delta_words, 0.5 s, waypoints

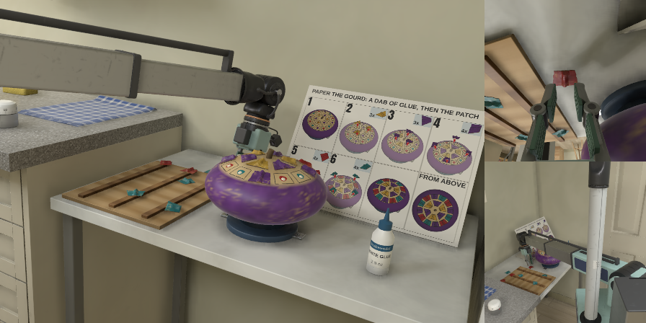R 25 377 1070, -20 96 -22, 75 0 -67, 24. Base. Camera 1215, 2 29 96, 100 -8 0

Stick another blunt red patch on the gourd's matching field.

R left 3 down 17 near 4 tipaway 0 B500500500
